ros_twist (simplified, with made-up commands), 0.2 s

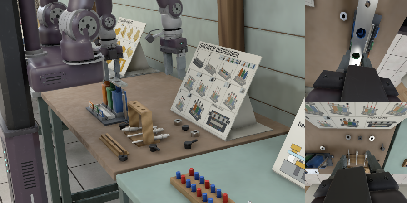R 398 -125 211, 1 0 -100, 21 -98 0, 62. L 265 199 153, 0 0 -100, -100 -1 0, 36. Base. Camera -317 -1711 615, 35 89 -28, 92 -38 -7

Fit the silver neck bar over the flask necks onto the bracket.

right_twist: {linear: {x: 0.000, y: 0.000, z: 0.000}, angular: {x: 0.00, y: 0.00, z: 0.00}}
right_gripper: {position: 0.062}
left_twist: {linear: {x: 0.004, y: 0.003, z: -0.012}, angular: {x: -0.01, y: -0.04, z: -0.04}}
left_gripper: {position: 0.000}
cmd_vel: {linear: {x: 0.000, y: 0.000}, angular: {z: 0.00}}
